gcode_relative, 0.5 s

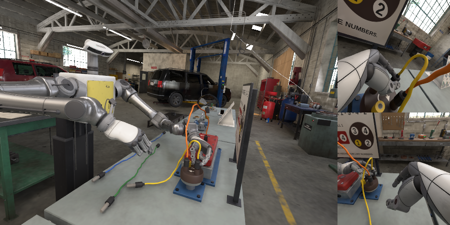R 599 -308 213, 19 56 -80, 98 -18 10, 22, tips 14 24 134, 16 78 135, 7 47 80, -11 44 71. L 774 -163 145, -7 -89 -45, -100 9 -2, 5, tips 16 -37 133, 17 -69 135, 7 -48 68, -11 -46 60. Base. Camera 871 -805 461, -34 92 -18, 93 36 8

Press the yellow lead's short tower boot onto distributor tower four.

T1 G91 G1 X0.0 Y0.0 Z0.0 A0.0 B0.0 C0.0 S22.1
T2 G91 G1 X-0.4 Y0.4 Z-12.8 A0.0 B0.0 C0.0 S0.0
T2 M100 (thumb) -4.2 -0.8 -0.3
